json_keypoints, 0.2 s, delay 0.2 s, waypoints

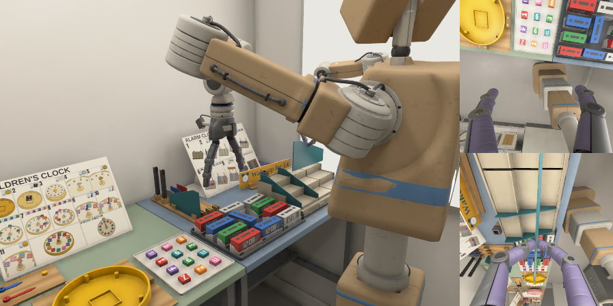R 419 -458 262, 8 36 -93, -98 21 0, 0, tips 0 -7 145, 0 7 146. L 368 180 338, 0 0 -100, 0 -100 0, 126, tips 0 75 146, 0 -74 147. Base. Camera -138 828 636, 58 -77 -29, -80 -59 -3
{"right": {"points": [409.7, -501.0, 373.8, 428.5, -460.2, 262.1, 408.9, -456.1, 262.1], "thumb": [0.0, -7.5, 145.4], "index": [0.0, 7.2, 146.1]}, "left": {"points": [368.5, 179.5, 458.4, 368.2, 106.6, 338.3, 368.1, 252.7, 338.5], "thumb": [0.0, 74.6, 146.0], "index": [0.0, -74.1, 146.5]}, "base": [0.0, 0.0, 0.000]}

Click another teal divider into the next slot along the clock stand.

{"right": {"points": [408.7, -501.3, 373.7, 427.9, -460.5, 262.1, 408.3, -456.4, 262.0], "thumb": [0.0, 7.1, 138.3], "index": [0.0, -14.8, 133.9]}, "left": {"points": [368.3, 179.4, 458.4, 368.1, 106.4, 338.4, 368.1, 252.5, 338.5]}, "base": [0.0, 11.0, -0.039]}
